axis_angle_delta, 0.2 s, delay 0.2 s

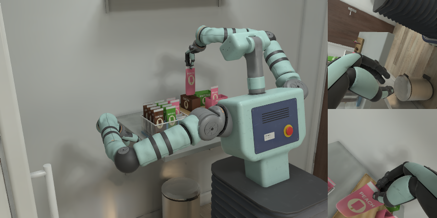R 567 -21 329, 7 -1 -100, 100 0 7, 0, tips 13 33 104, 19 45 105, 6 44 105. L 433 376 21, 32 -16 -93, 23 97 -8, 13, tips 12 -27 104, 21 -53 105, 5 -52 105. Base. Camera -855 918 701, 83 -45 -33, -49 -87 -2

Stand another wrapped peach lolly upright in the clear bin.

right position: -3.0 7.5 -2.2; rotation: 0.85 0.16 0.51 0.3; thumb: 0.1 1.3 -0.5; index: -0.1 -0.5 -0.2; middle: -0.1 -0.6 -0.3
left position: 0.0 0.0 0.0; gripper: 1.4; thumb: 0.0 0.0 0.0; index: 0.0 0.0 0.0; middle: 0.0 0.0 0.0
base: 0.0 0.0 0.0
